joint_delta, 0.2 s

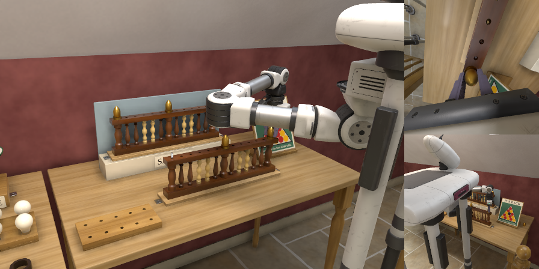R joints -39 90 82 122 86 97 168, 621 -150 176, 1 0 -100, 94 33 0, 27. Torso joints 628. Base. Camera -121 853 635, 70 -61 -36, -65 -76 3

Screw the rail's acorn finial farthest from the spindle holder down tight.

R500501500502500500499515
